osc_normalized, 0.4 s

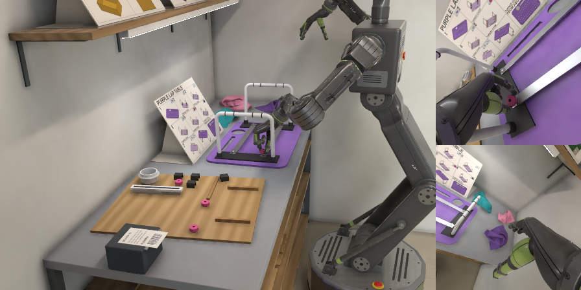R 353 -345 410, -1 0 -100, 100 -1 -1, 96, tips 15 -12 123, 21 106 124, 4 106 125, -13 107 122, -28 104 102. L 408 233 44, -2 14 -99, -99 -12 0, 6, tips -2 -32 125, 31 -60 126, 6 -45 70, -10 -41 62, -21 -40 56. Base. Camera -176 1846 742, 41 -84 -36, -91 -42 -5

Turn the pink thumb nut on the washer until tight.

[0.000, 0.000, 0.000, 0.000, 0.000, 0.000, -1.00, 0.000, 0.000, 0.000, 0.000, 0.000, 0.000, 0.000, 0.000, 0.000, 0.000, 0.000, 0.000, 0.000, 0.000, 0.000, 0.000, 0.000, 0.000, 0.000, 0.000, 0.000, 0.58, 0.111, 0.058, 0.001, -0.106, -0.053, 0.000, 0.000, 0.000, 0.000, 0.000, 0.000, 0.000, 0.000, 0.000, 0.000, 0.000, 0.000, 0.000]
